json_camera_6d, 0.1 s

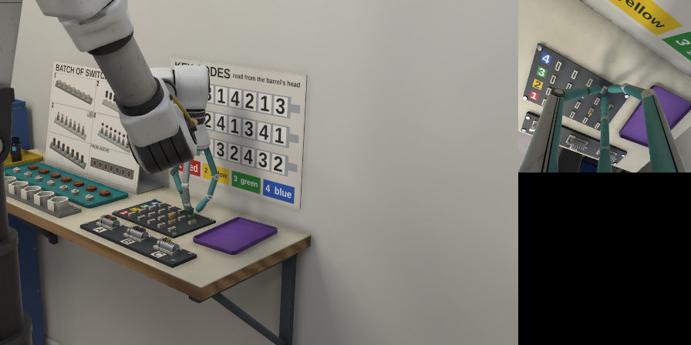R -156 82 1455, -3 96 29, 77 20 -61, 16, tips 0 -14 199, 12 7 199, -12 8 199. Camera 524, 3 -96 -28
{"arm": {"position": [-0.156, 0.082, 1.455], "rotation": [0.642, -0.201, 0.739, 0.766, 0.204, -0.610], "gripper": 0.016, "thumb": [0.000, -0.014, 0.199], "index": [0.012, 0.007, 0.199], "middle": [-0.012, 0.008, 0.199]}}

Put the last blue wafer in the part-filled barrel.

{"arm": {"position": [-0.156, 0.082, 1.455], "rotation": [0.643, -0.203, 0.739, 0.766, 0.206, -0.609], "gripper": 0.013, "thumb": [0.000, -0.012, 0.199], "index": [0.010, 0.006, 0.199], "middle": [-0.010, 0.006, 0.199]}}
